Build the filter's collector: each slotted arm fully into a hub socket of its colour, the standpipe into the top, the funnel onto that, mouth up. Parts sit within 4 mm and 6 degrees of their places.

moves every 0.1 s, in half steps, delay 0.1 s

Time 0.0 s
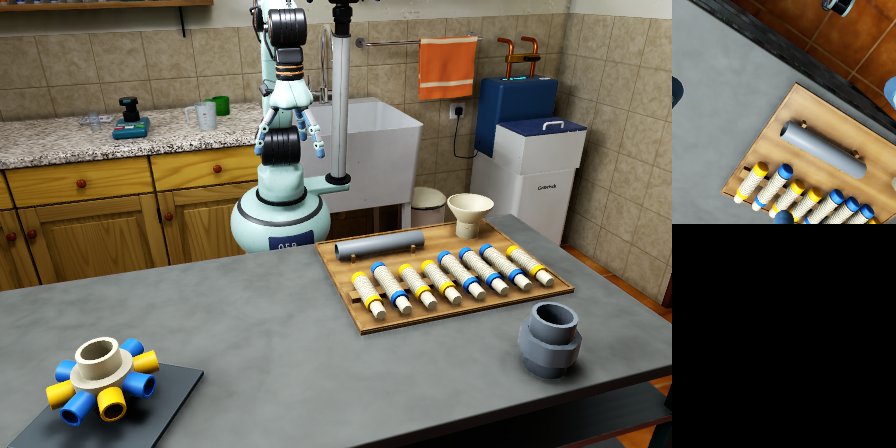C526 R475582520500600499595500531142t500418647i571541647m429541647e458516606

hold
R500492500
R499476498e500480500
R501462497e500460500
R502460495e498450501
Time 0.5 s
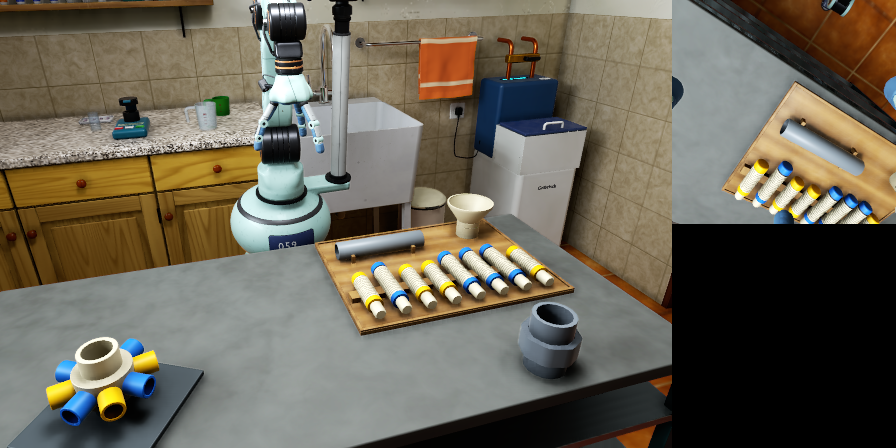C526 R475576520500600499595500531142t500418647i571541647m429541647e458512606

R501476497500500500500e500460500
R499490503500500500500e500476500
hold
hold
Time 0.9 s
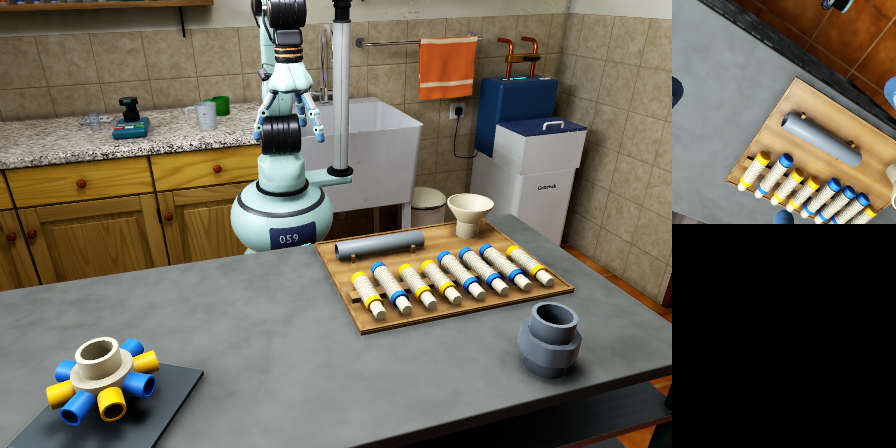C526 R475573520500600499595500531142t500418647i571541647m429541647e458506605

R499498503500500500500
hold
hold
B500499500
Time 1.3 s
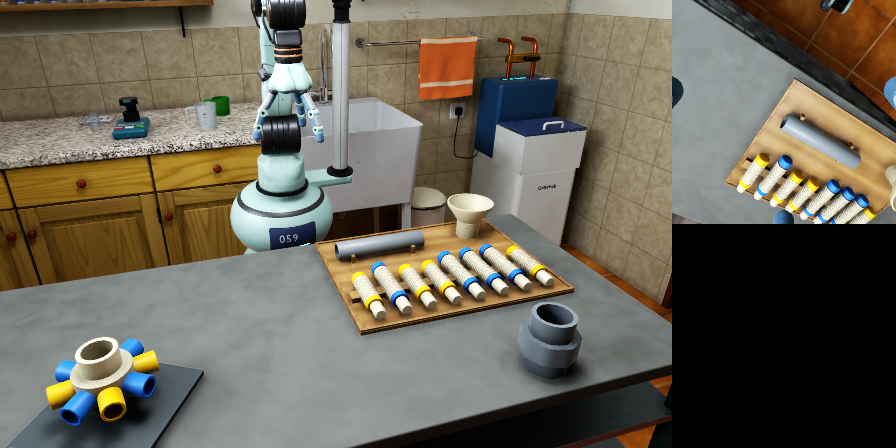C526 R475573520500600499595500531142t500418647i571541647m429541647e458506605

B501496500
B501491500
B501487500
B502484500
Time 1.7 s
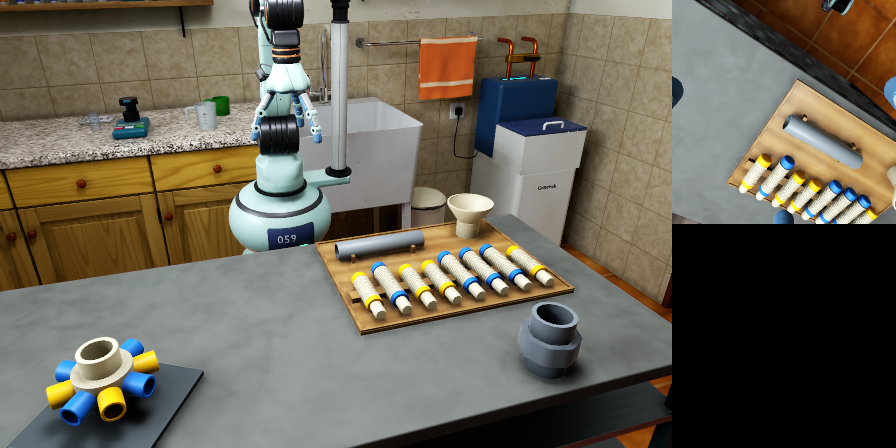C526 R472573518500600499595500531142t500418647i571541647m429541647e455506604

B502480500
B502476500
B502474500
B503472500
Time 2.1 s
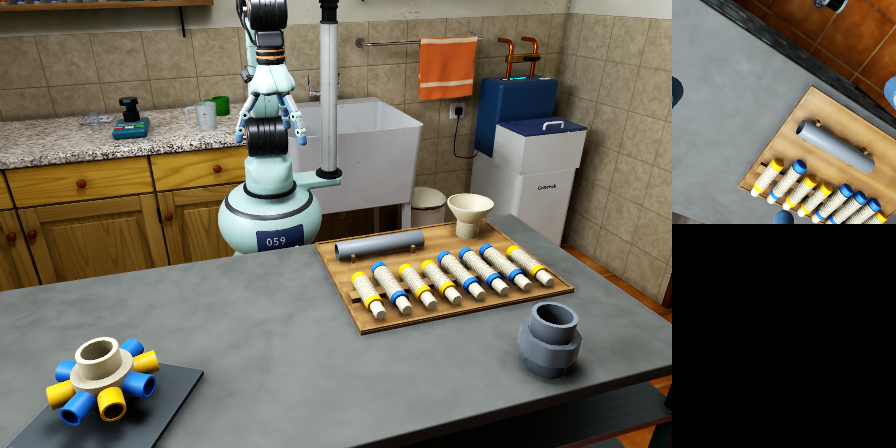C526 R463573514500600499595500531142t500418647i571541647m429541647e446506600

B503469499
B504466499
B504465500
B504463500
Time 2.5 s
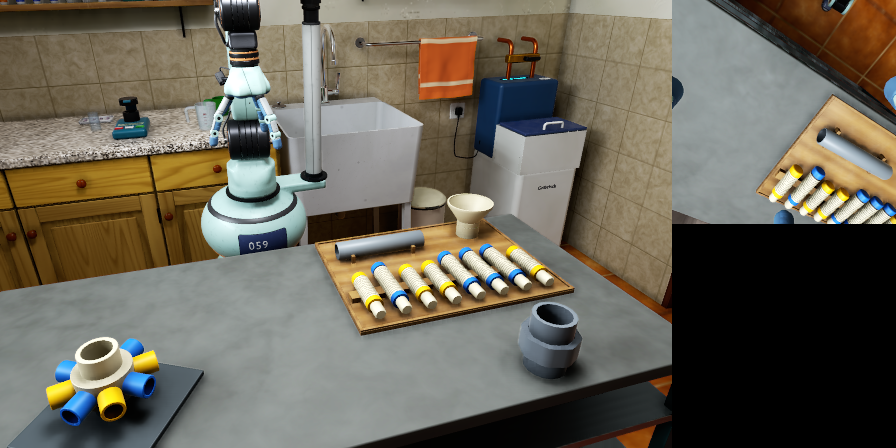C526 R447573507500600499595500531142t500418647i571541647m429541647e433506594

B503463500
B503463500
B504462500
B504463500
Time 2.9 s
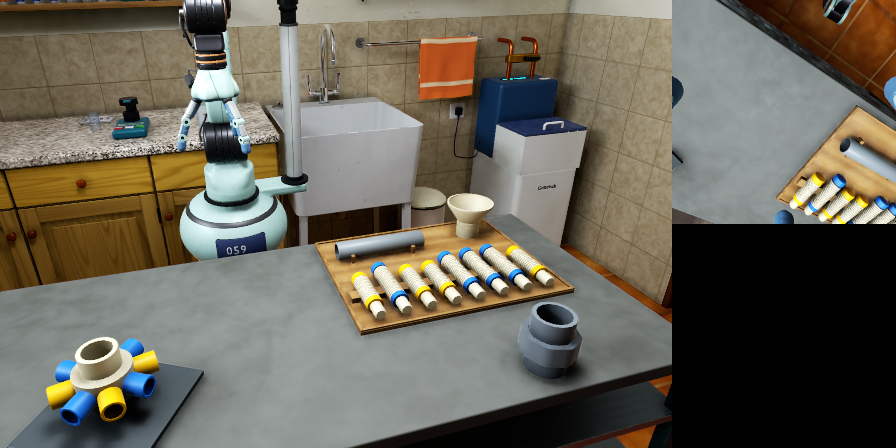C526 R434573502500600499595500531142t500418647i571541647m429541647e417506587

B504464499
B503465499
B503467500
R501500502 B503469500
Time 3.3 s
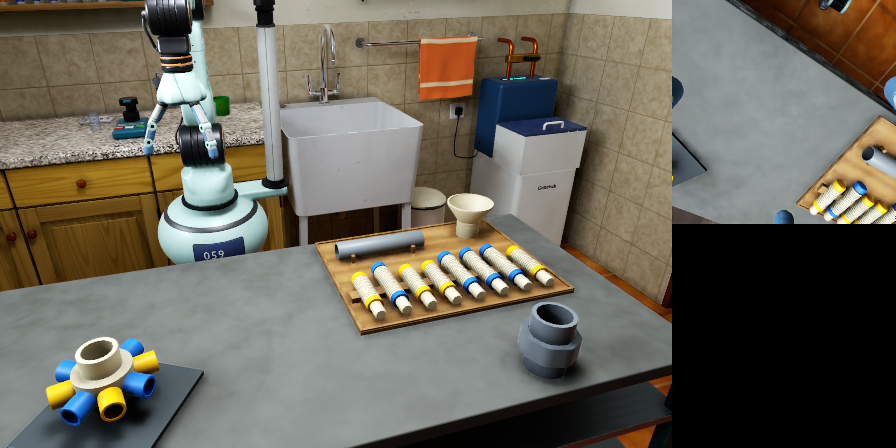C526 R418573495500600499595500531142t500418647i571541647m429541647e403506581

B503471500
B503474500
B503477500
B502480500
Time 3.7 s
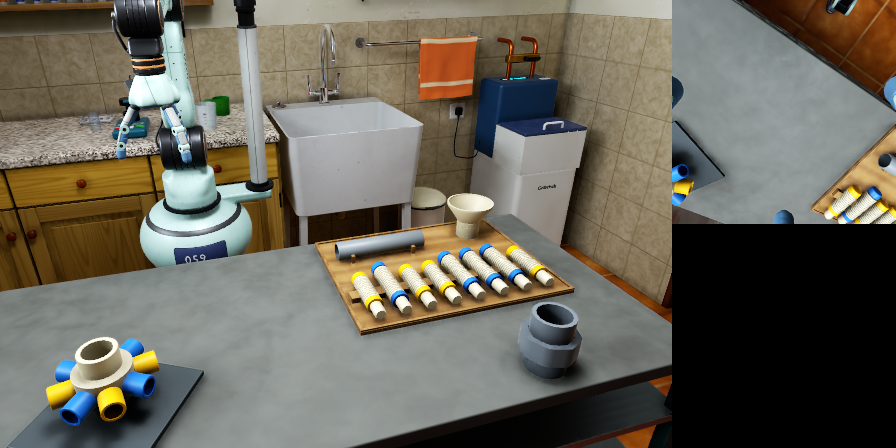C526 R409573490500600499595500531142t500418647i571541647m429541647e392506576

B501483500
B501488500
B501492500
B501495500
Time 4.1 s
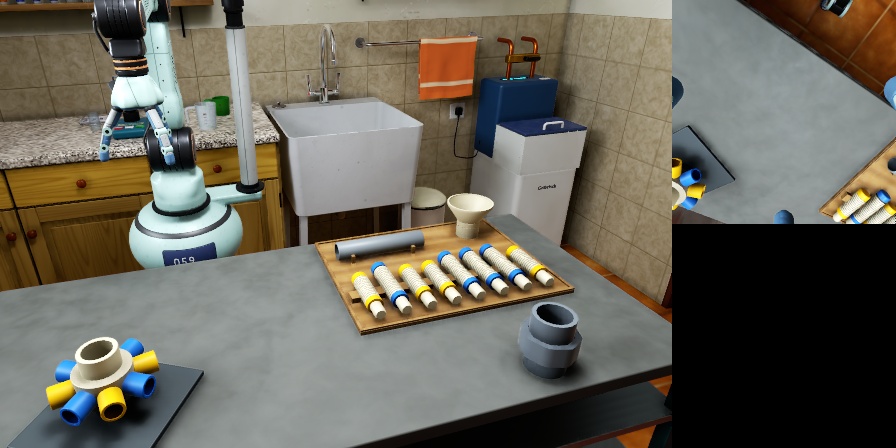C526 R403573488500600499595500531142t500418647i571541647m429541647e387506574

hold
hold
hold
R501502493500502500500t500504500i496498500m504498500
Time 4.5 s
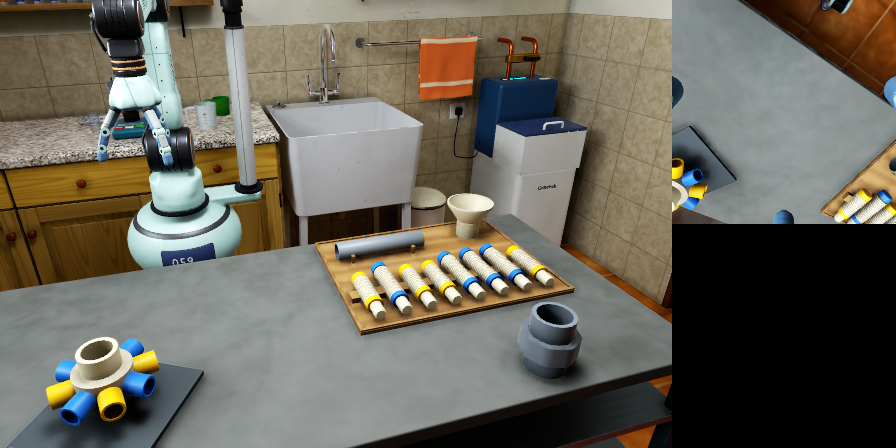C526 R403573488500600499595500531142t500418647i571541647m429541647e386506574

R500508480499504498500t500512500i490494500m510494500
R501518454497510497500i490494500m510494500
R505528426496516495500t500510499i491495499m509495499
R508538398494522496500t500507500i491495500m509495500
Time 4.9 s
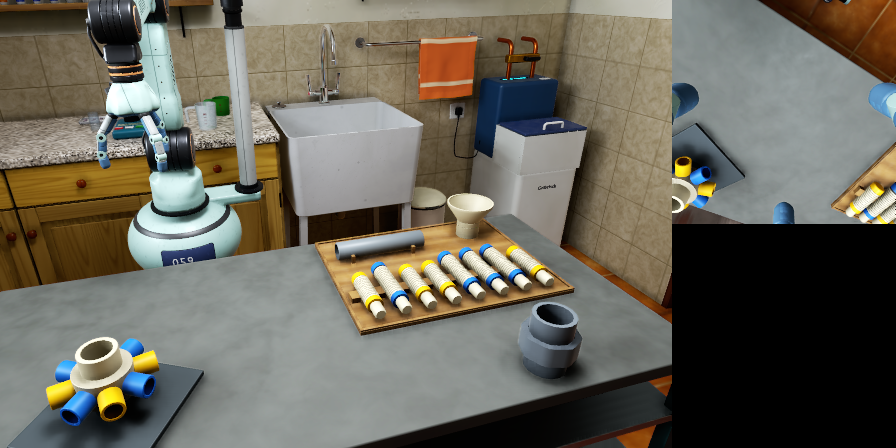C526 R404578476503600497598498522120t500432647i559534647m441534647e388507565

R507544377491526495500t500506500i490495500m510495500
R508544370490526493500t500505500i490494500m510494500
R508544370490528493500t500506500i490494500m510494500
R508546370489530494500t500507500i490494500m510494500
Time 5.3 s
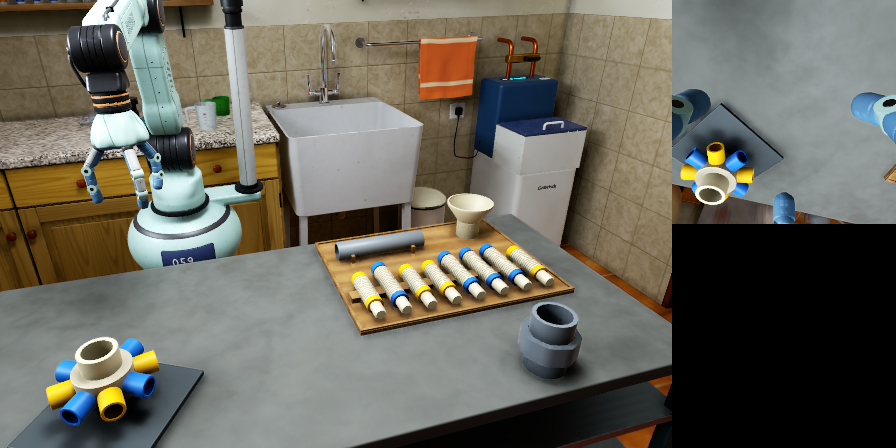C526 R406587447506599491600494502097t500439647i547527647m453527647e391513541

R510546369489528494500t500508500i496498500m504498500
R508546365487528495500t500508500i496498500m504498500
R509544367488528497500t500509500
R510544369488528497500t500500501i495497499m505497499
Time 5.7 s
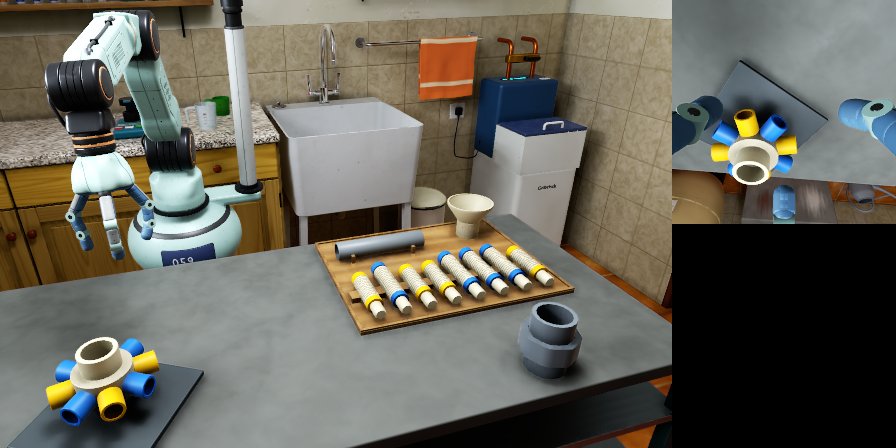C526 R408597418506598483598491481083t500449647i542525647m458525647e393527518

R509544371488528497500t500511499i480488496m520488496
R507540388488524499500t500505499i495497499m505497499
R506534410490520498500t500517497i485491497m515492497
R506520443493512499500t500498500i511506502m489506502
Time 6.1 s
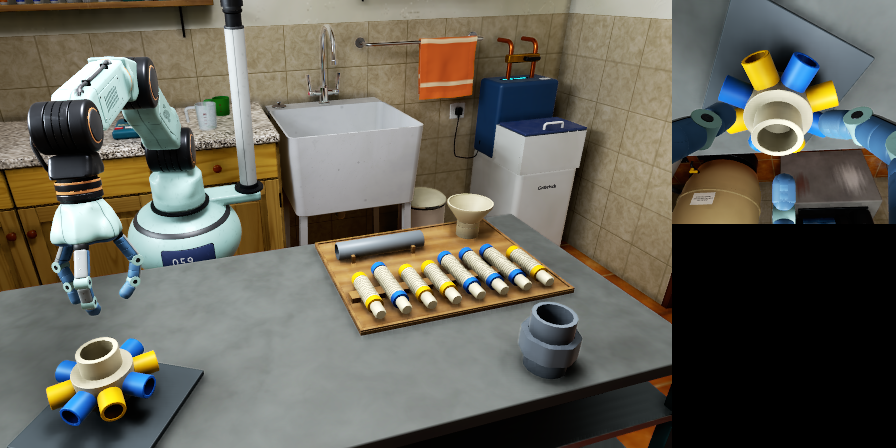C526 R410605397504597477593488467061t500457646i531518645m469518645e396548498

R503510472494506501500
R502502490i512507502
Rm495503500
hold
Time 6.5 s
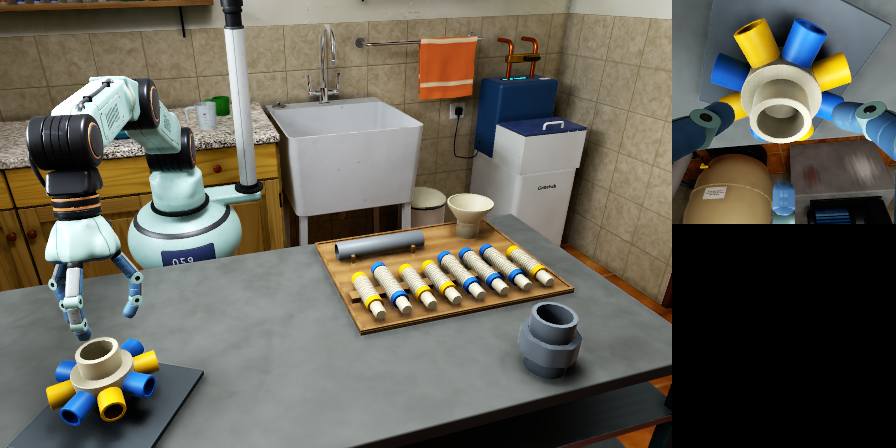C526 R411606394504597474593487464078t500453646i541523647m459523647e396552496

hold
R498512495
R498524490
R499534487
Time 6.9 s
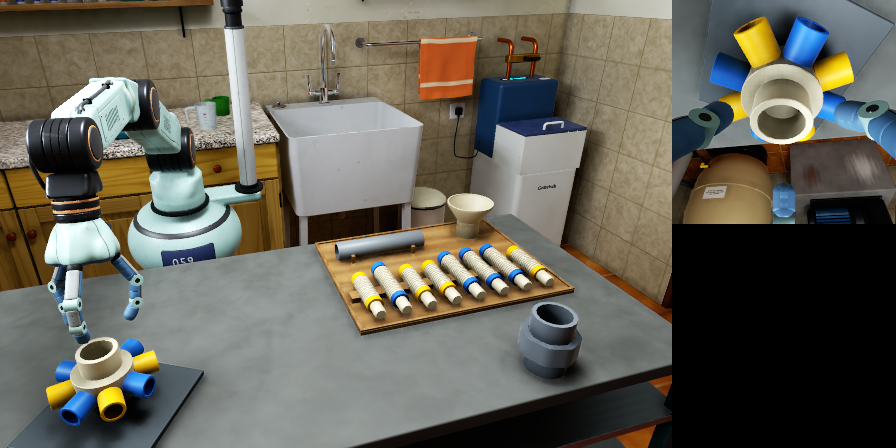C526 R410609393504596474593487465079t500453646i541524647m459524646e396554495

R499542487
R500542489
R501536488
R501528493
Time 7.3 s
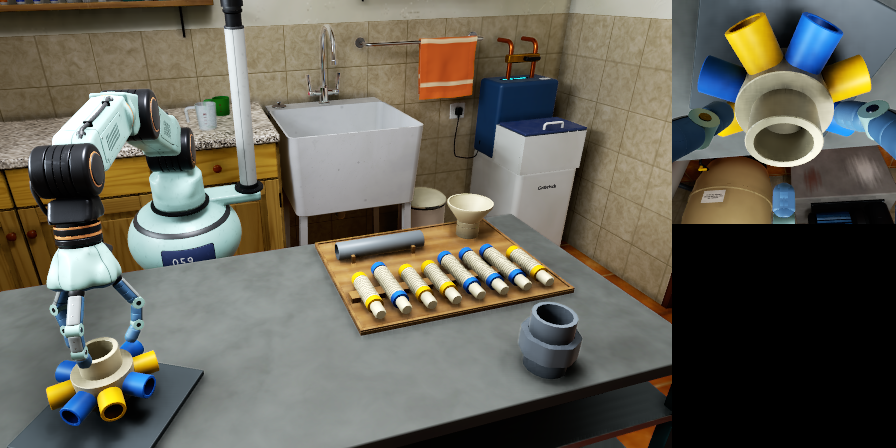C526 R410618390504596474593487465079t500453646i541524647m459524646e396558493

R500518496
R501508497
hold
R500500500
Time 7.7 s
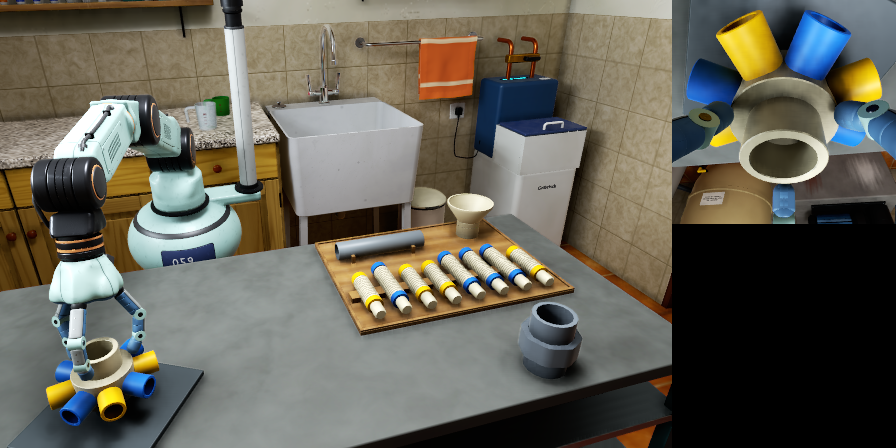C526 R410620389504596474593487465079t500453646i541524647m459524646e396560492

hold
Rt500506500i495497500m505497500
Rt500512500i490494500m510494500
Rt500512500i490494500m510494500
Rt500512500i489494500m510494500
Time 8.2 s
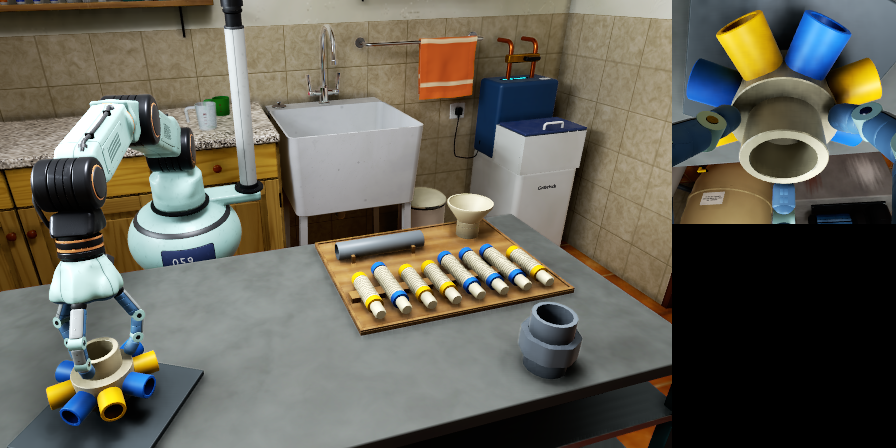C526 R410620389504596474593487465061t500463647i534519647m466519647e396559492

Rt500511500i489494500m510494500
Rt500506498i492496497m507496498
Rt500518493i477486489m522488490
Rt500530485i464478477m535480478
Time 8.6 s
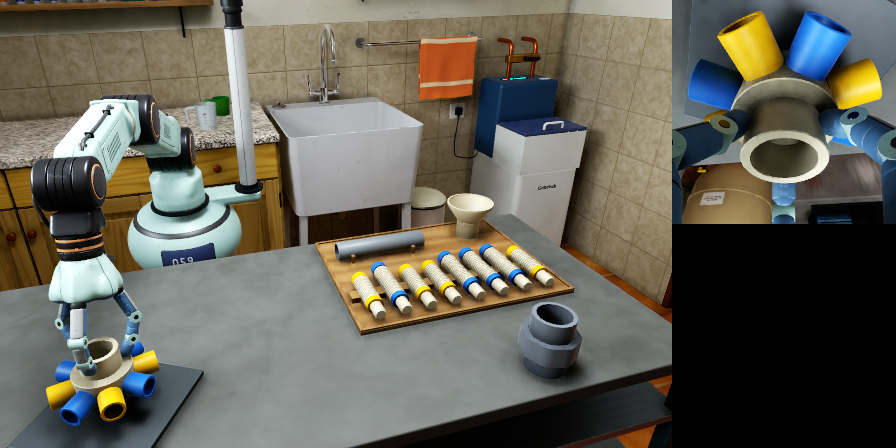C526 R410620389503596474593487464052t500466646i529517646m471516646e396559492

Rt500532484i462477475m537479476
R502498505
R506498513499500498500t500531485i463477476
R507496521t500530486m537479477
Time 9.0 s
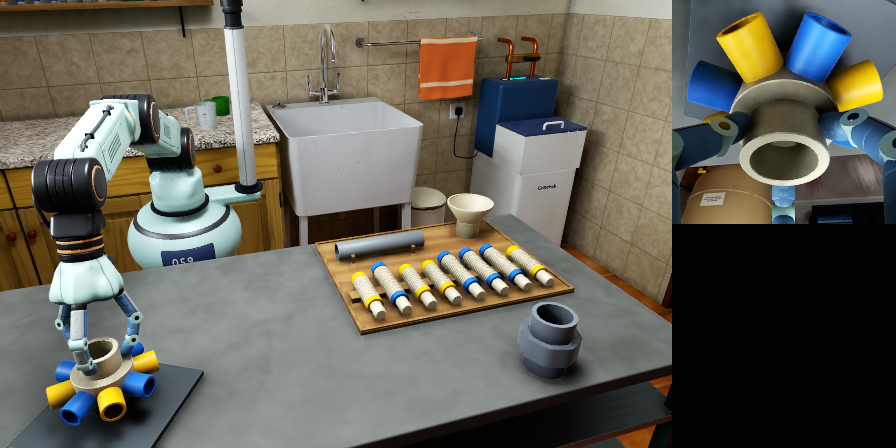C526 R410620390504596474592487464050t500468645i528518646m470517646e396558493

R509494526i465476477m538479476
R510496528i464477477
R509498526
hold
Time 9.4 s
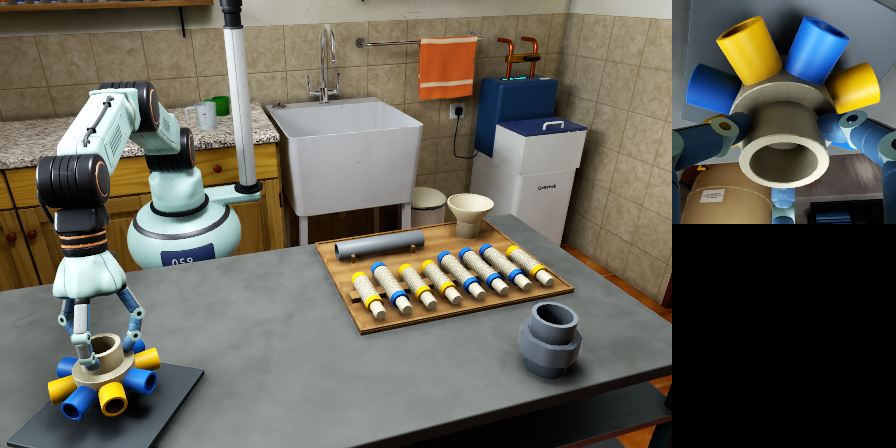C526 R411619392504596472593486465050t500468645i527518646m469517646e397552496

R506502519
hold
hold
R505494515
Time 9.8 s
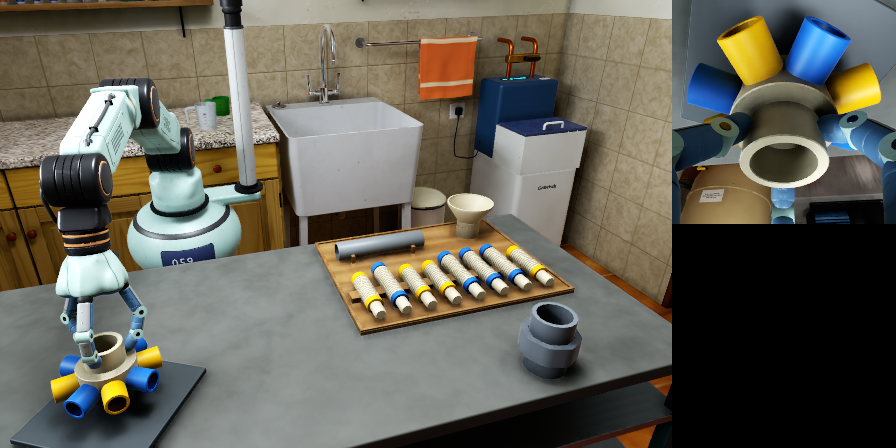C526 R411619393504596473593487465050t500468645i527518646m469517646e397552496

R504488514
R503482512
R502474510
R501468508i463477476m537479478
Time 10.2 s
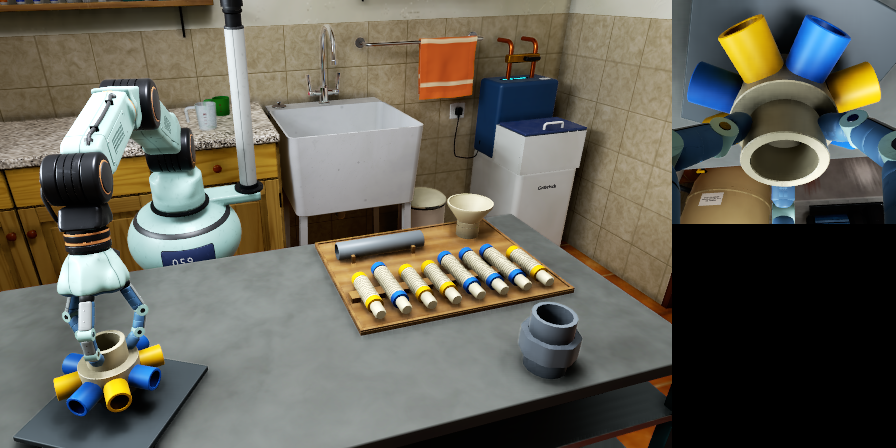C526 R412619394504597475593487465050t500467646i529518647m471516646e397552496

R502464505
R500466504
R499474503
R498468505
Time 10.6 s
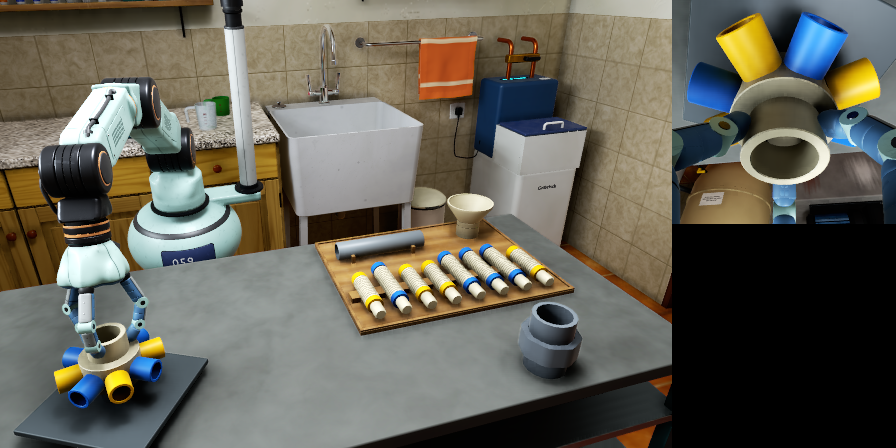C526 R412616394504597474592487464050t500467646i530517647m472516646e397552496

hold
hold
hold
hold
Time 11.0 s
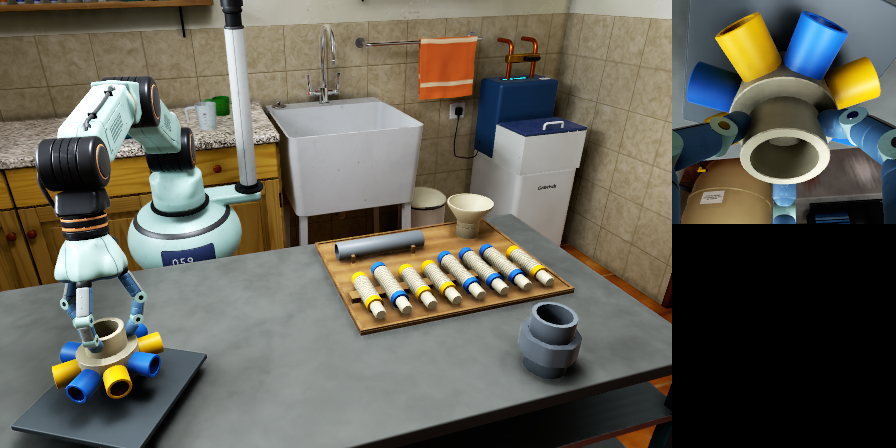C526 R412614394504597474592487464050t500467646i529517647m472516646e397551497

hold
R499484507
R500484509
hold
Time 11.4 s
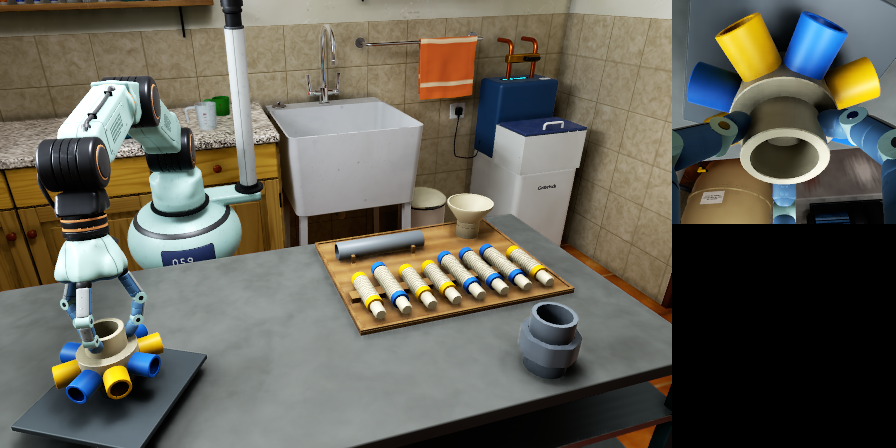C526 R412614394504597474592487464050t500467646i529517647m472516646e397551497

hold
hold
R500484509
R503484516500500500500
R508482534
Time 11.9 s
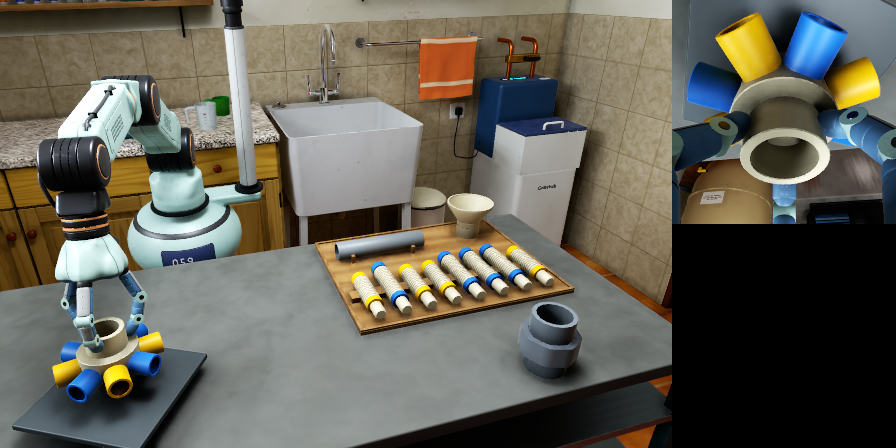C526 R412614395504597474592487464050t500467646i529517647m472516646e397549498

R513482553
R517482573
R520482585
R522482589
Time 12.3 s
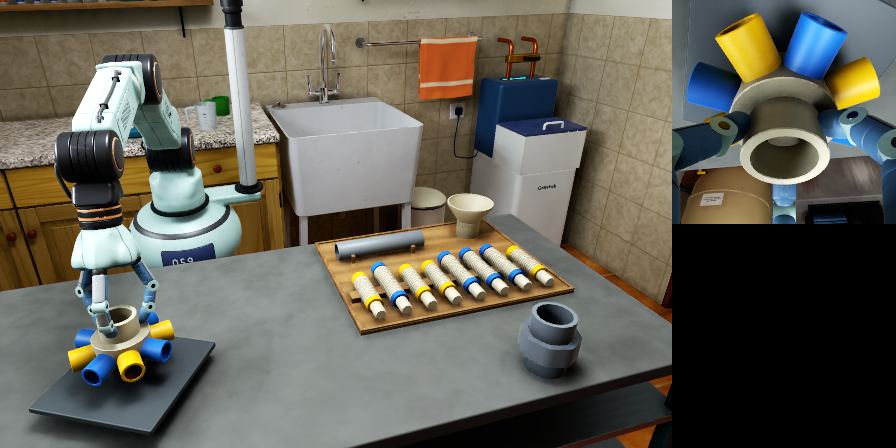C526 R415614409504596474592487464050t500467646i530517647m472517646e398535509

R521482587
R520482585
R521484587
R521484587
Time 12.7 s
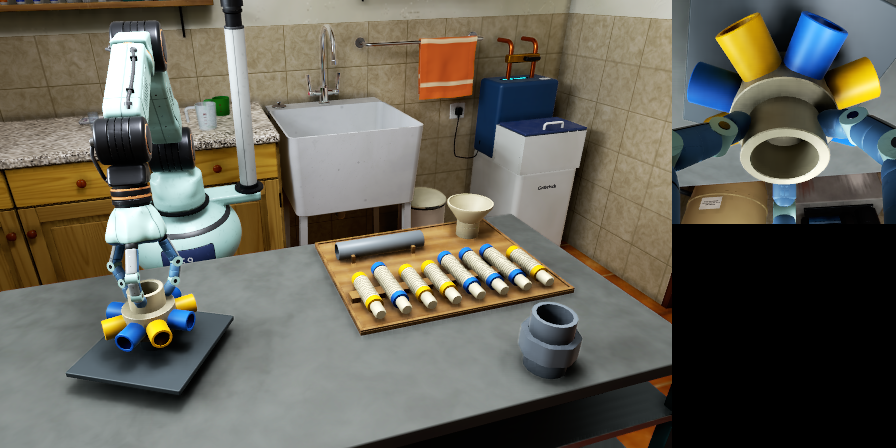C526 R419613425504596474592486464050t500467646i530517647m472517646e398523523

R520486585
R520486585
R519488583
R517490573
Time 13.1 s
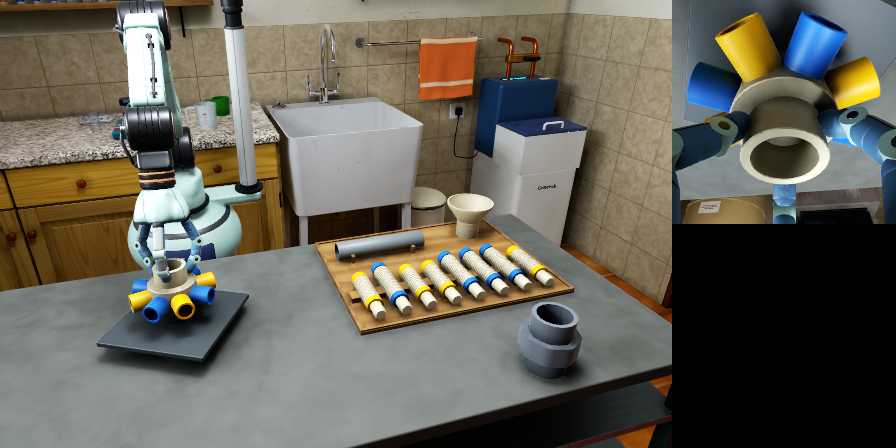C526 R424614443504596474592486464050t500467646i530517647m472517646e397516536

R515492559
R508494538
R504498518
R501502506
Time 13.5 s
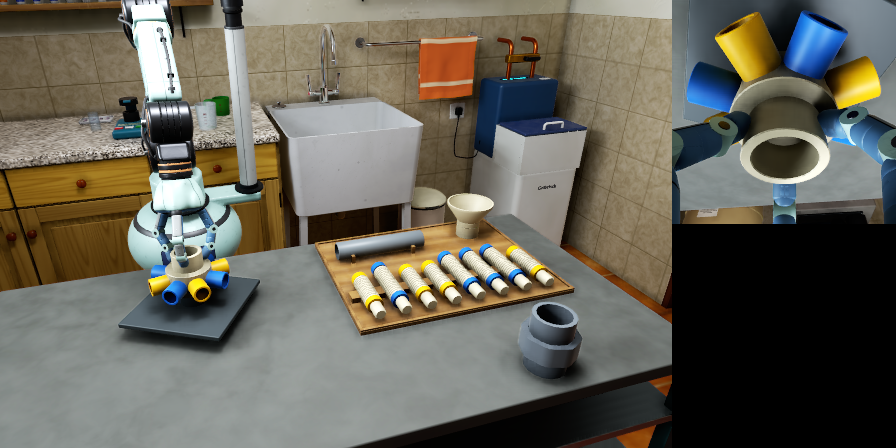C526 R427615454504597474592486464050t500467646i530517647m472517646e397513542

R500504504
R498502505
R497500503
R499494503
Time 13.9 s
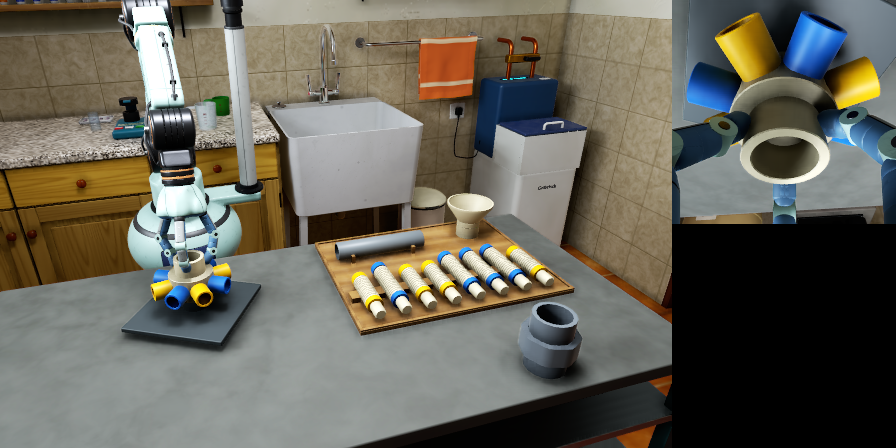C526 R427619454504597475592487464050t500467646i529517647m472516646e398514540

R499490503
R500490504
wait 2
R499492503
R500496500
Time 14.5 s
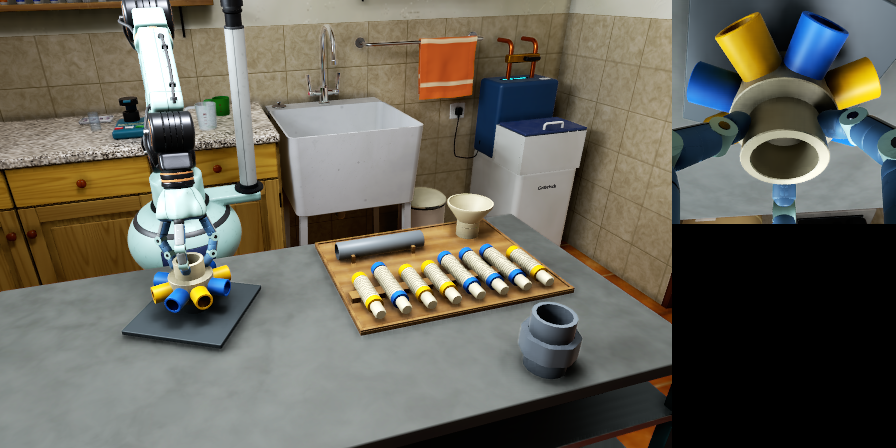C526 R427619453504597475592487464050t500467646i529517647m472516646e398514540

R500496500m536479477
R499496503
hold
R499496503
hold
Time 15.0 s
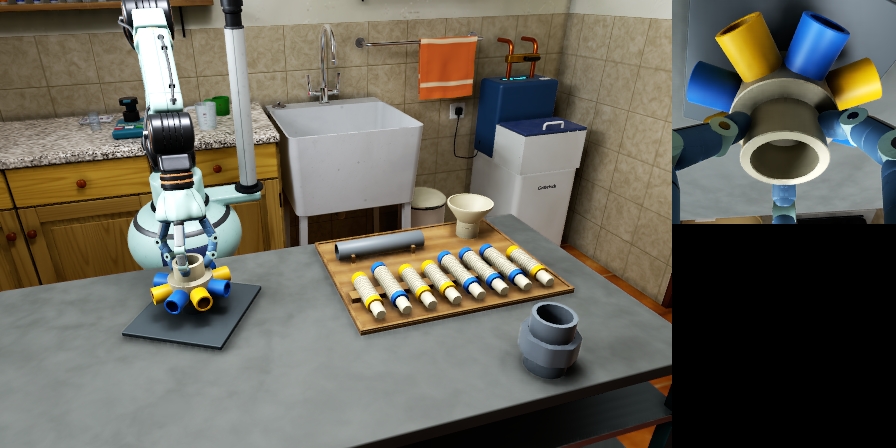C526 R426620453504597475592487464050t500467646i529517646m472517646e398515539

hold
R501504502500500500500t500516494i479487491m521488491
R499500503t500499500i500500501m501500500
R499498503t500498500i502501500m498501500
R499496503t500496500i503502500m497502500
R499484507t500490500i509505499m491505500
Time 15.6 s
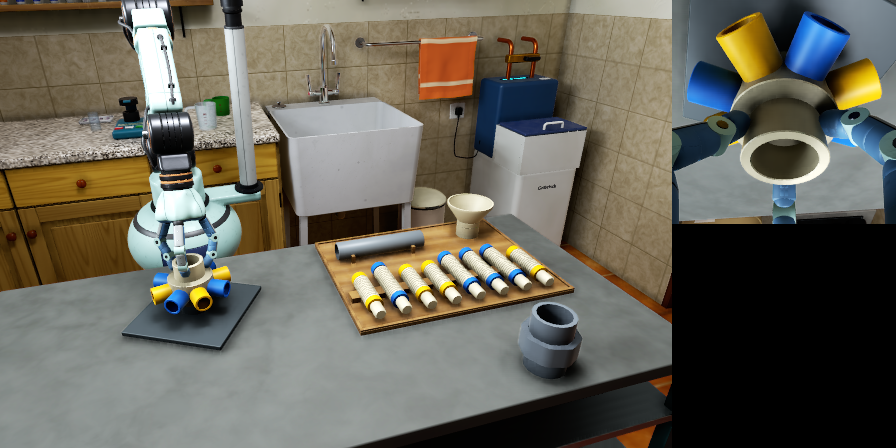C526 R426620453504597475592487464056t500465646i531519647m469518646e398515539

R500468509t500487501i513506500m488507500
R505446507501498502500t500490501i509505500m489506500
R517434504503494501500i504502500m495503500
R545452498506488504500t500499500
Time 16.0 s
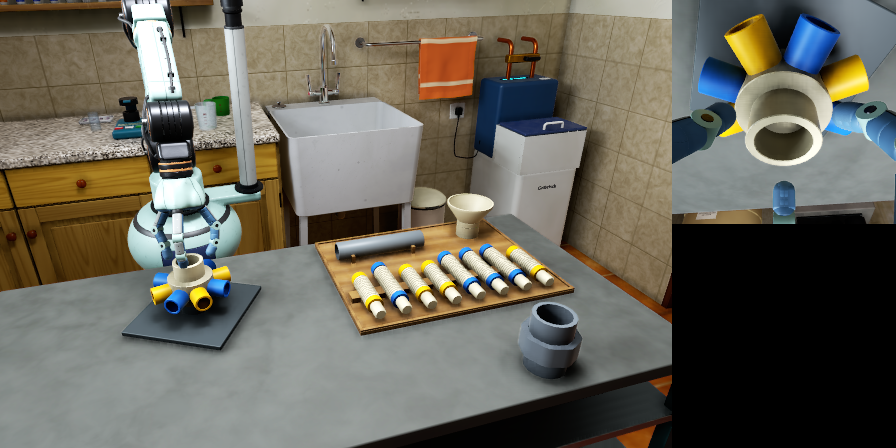C526 R427611455504597475593487465080t500452647i542524647m458524647e397513544

R576480493510480509500
R602504488515472513500m501499500
R621518486515466515500
R631534486515464515500
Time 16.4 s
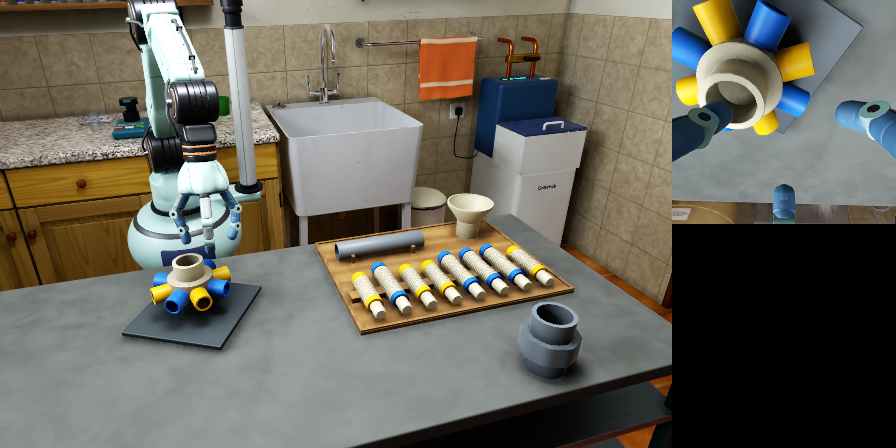C526 R445607454500599484598497481080t500452647i541524647m458524647e407519534

R631544486514464516500
R630550487513464519500
R626552488510464518500
R612552490506468515500
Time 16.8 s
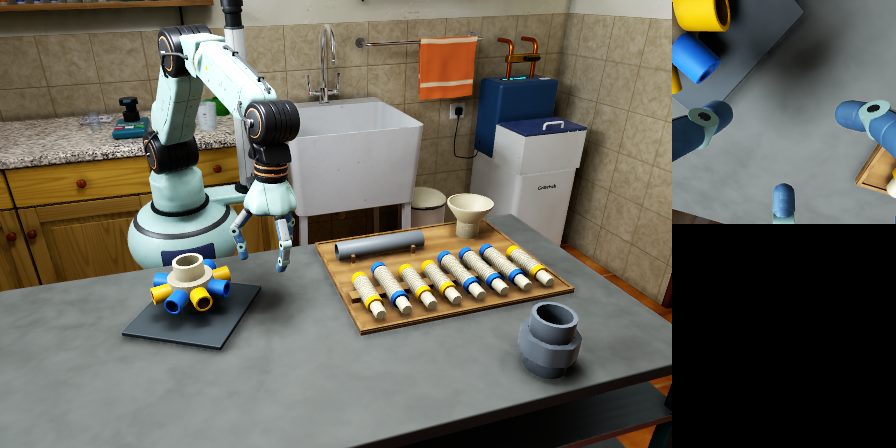C526 R474617452488599494599512509080t500452647i541524647m458524647e429539520

R589548494506474513500
R555532496503486507500
R525518498499494503500
R508508499
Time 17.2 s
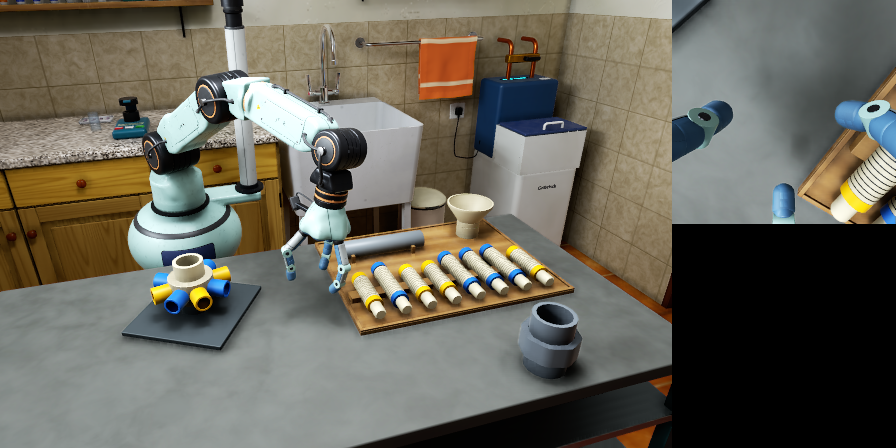C526 R490626451481598495595520525080t500452647i541524647m458524647e441555515

hold
hold
hold
hold
hold
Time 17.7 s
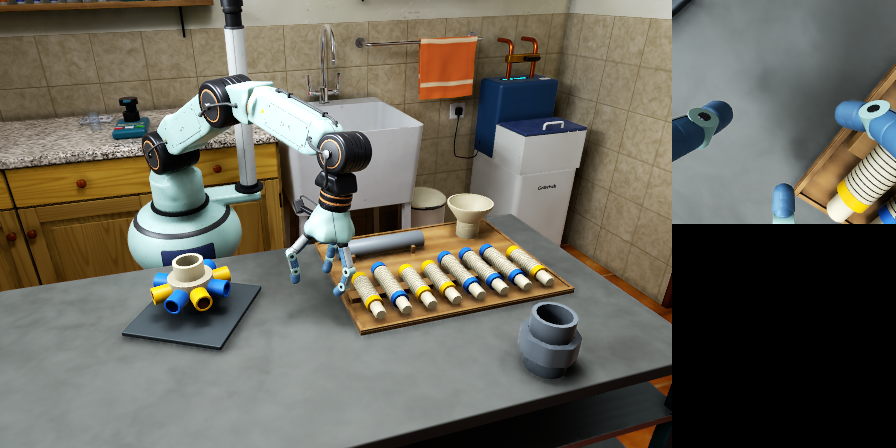C526 R490627451481598494595520526080t500452647i541524647m458524647e441556516

R500500496
hold
hold
R500498500500498500500
hold
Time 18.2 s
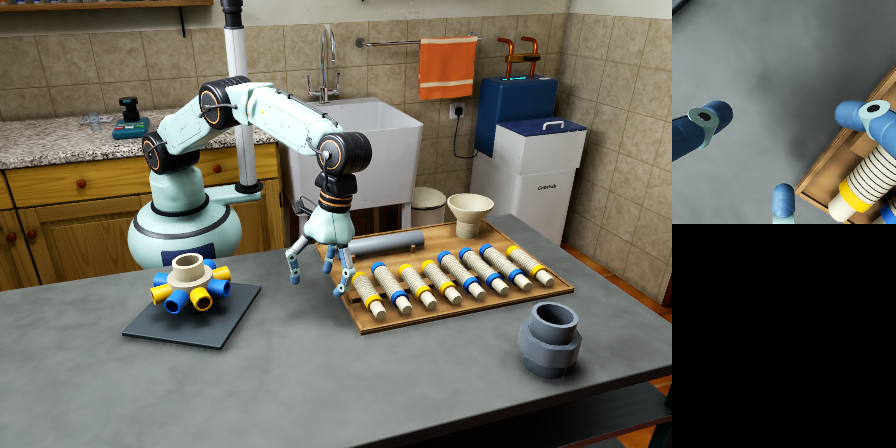C526 R491627450481598494595520526080t500452647i541524647m458524647e442556515

hold
B500501500
B500504500
B500507500
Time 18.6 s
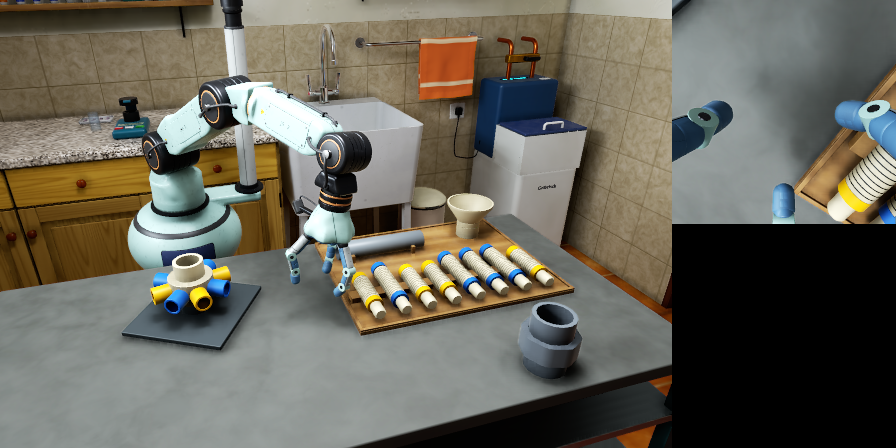C526 R491627450481598494594520527080t500452647i541524647m458524647e442556515

B500509500
B501512500
B501515500
B500517501
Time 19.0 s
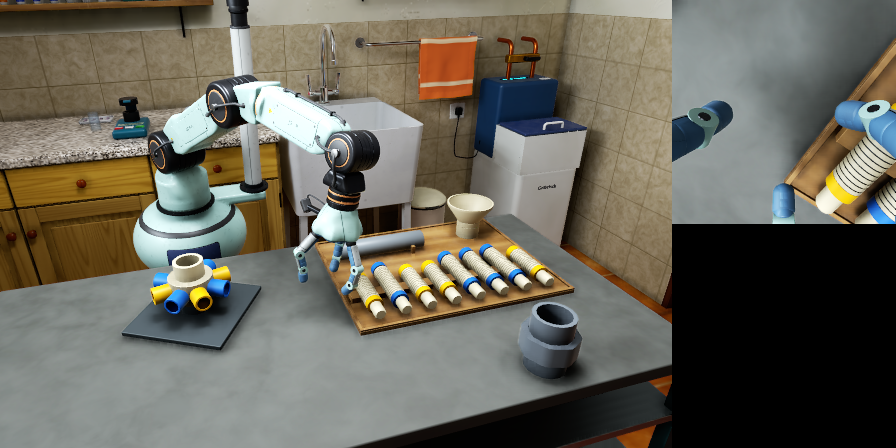C526 R496627452481598494594520527080t500452647i541524647m458524647e447556517

B500520501
R501500502 B501522500
B501524500
B500526500
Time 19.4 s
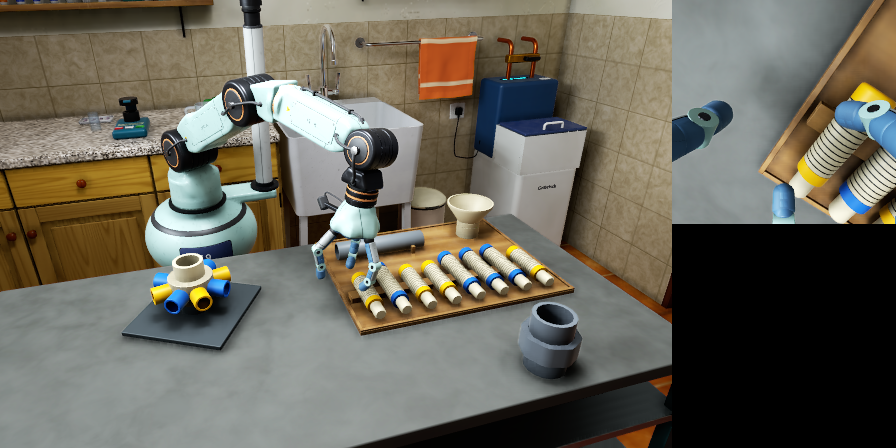C526 R505627455481598494594520527080t500452647i541524647m458524647e456556520

B500529501
B501530501
B501532501
B501533500
